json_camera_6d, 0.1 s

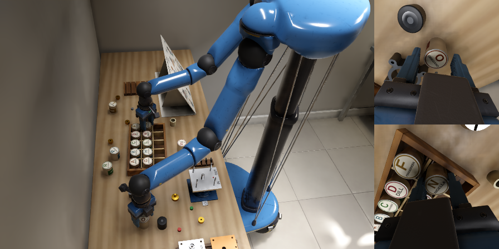R -200 2 1550, -4 70 71, 65 -52 56, 42. L -171 364 1206, -5 70 71, -71 48 -52, 59. Base. Camera 2017, 5 -71 -71
{"right": {"position": [-0.200, 0.002, 1.550], "rotation": [-0.762, -0.481, 0.434, 0.647, -0.522, 0.556], "gripper": 0.042}, "left": {"position": [-0.171, 0.364, 1.206], "rotation": [0.707, 0.524, -0.476, -0.706, 0.479, -0.522], "gripper": 0.059}, "base": [0.000, 0.000, 0.000]}

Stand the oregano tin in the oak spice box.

{"right": {"position": [-0.200, 0.009, 1.555], "rotation": [-0.762, -0.482, 0.433, 0.646, -0.520, 0.559], "gripper": 0.033}, "left": {"position": [-0.171, 0.367, 1.211], "rotation": [0.707, 0.524, -0.475, -0.706, 0.478, -0.523], "gripper": 0.059}, "base": [0.000, 0.000, 0.000]}
